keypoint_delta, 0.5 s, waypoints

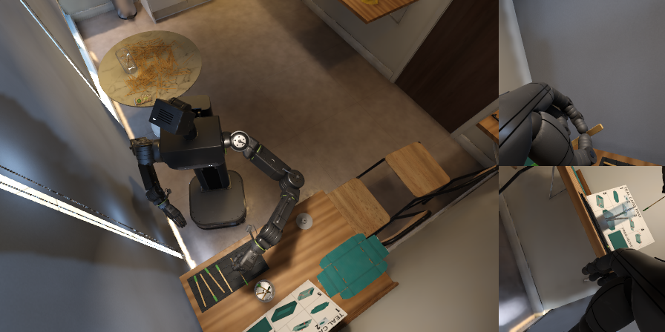R -398 1408 326, 10 89 -44, 83 -32 -45, 81, tips 13 -10 103, 18 89 104, 3 90 105, -11 90 102, -24 88 86. L -71 1106 79, -68 73 -12, 23 37 90, 0, tips 15 -31 91, 17 -43 92, 6 -37 56, -8 -35 50, -18 -34 45. Base. Camera 2205, 0 91 42, 100 0 0

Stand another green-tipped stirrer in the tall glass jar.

L575469469451441480466443469t500495498i500502499m500500500r500500500l500500500 B500500500
